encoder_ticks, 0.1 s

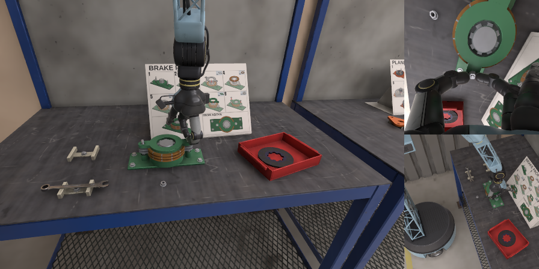R joints 45 70 12 89 -28 24 -25, 616 -410 78, 0 0 -100, 98 18 0, 10, tips 0 -16 158, 30 124 158, 0 18 161, -30 125 157. Torso joints 892. Base. Camera -1 -283 447, 84 -24 -49, -25 -97 4
2560,2845,2182,3063,1729,2320,1761,10,0,-16,158,30,124,158,0,18,161,-30,125,157,892,0,0,2048

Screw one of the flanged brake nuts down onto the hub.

2530,2841,2140,3063,1828,2305,1964,0,0,-14,156,30,116,164,0,6,156,-30,118,163,892,0,0,2048
